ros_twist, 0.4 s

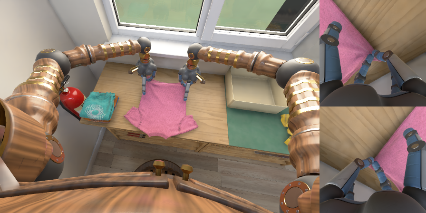R 717 -79 906, 0 0 -100, 0 100 0, 0, tips 0 -8 181, 115 0 177, 0 10 179, -115 0 177. L 724 196 906, 0 1 -100, 0 100 1, 0, tips 0 10 181, 116 0 177, 1 -8 179, -116 0 177. Base. Camera 103 11 1705, 46 7 -88, 15 -99 0

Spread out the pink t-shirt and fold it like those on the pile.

right_twist: {linear: {x: -0.012, y: 0.000, z: -0.017}, angular: {x: 0.00, y: 0.00, z: 0.00}}
right_gripper: {position: 0.000}
right_thumb: {thumb_x: 0.000, thumb_y: 0.000, thumb_z: 0.000}
right_index: {index_x: 0.000, index_y: 0.000, index_z: 0.000}
right_middle: {middle_x: 0.000, middle_y: 0.000, middle_z: 0.000}
right_ring: {ring_x: 0.000, ring_y: 0.000, ring_z: 0.000}
left_twist: {linear: {x: -0.012, y: 0.000, z: -0.017}, angular: {x: 0.00, y: 0.00, z: 0.00}}
left_gripper: {position: 0.000}
left_thumb: {thumb_x: 0.000, thumb_y: 0.000, thumb_z: 0.000}
left_index: {index_x: 0.000, index_y: 0.000, index_z: 0.000}
left_middle: {middle_x: 0.000, middle_y: 0.000, middle_z: 0.000}
left_ring: {ring_x: 0.000, ring_y: 0.000, ring_z: 0.000}
cmd_vel: {linear: {x: 0.000, y: 0.000}, angular: {z: 0.000}}
